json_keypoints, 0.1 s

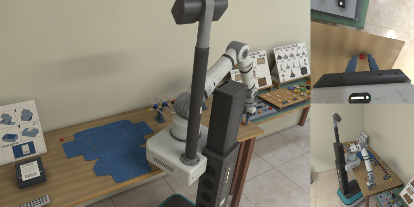R -25 -555 23, 0 0 -100, -100 5 0, 34. Base. Camera -576 969 1003, 57 -65 -49, -74 -67 2
{"arm": {"points": [-25.7, -554.7, 142.7, 1.6, -556.1, 22.8, -52.2, -553.4, 22.6]}, "base": [0.0, 0.0, 0.000]}

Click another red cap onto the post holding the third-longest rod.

{"arm": {"points": [-25.6, -554.6, 135.3, 1.6, -556.2, 15.4, -52.2, -553.4, 15.2]}, "base": [0.1, 0.0, 0.000]}
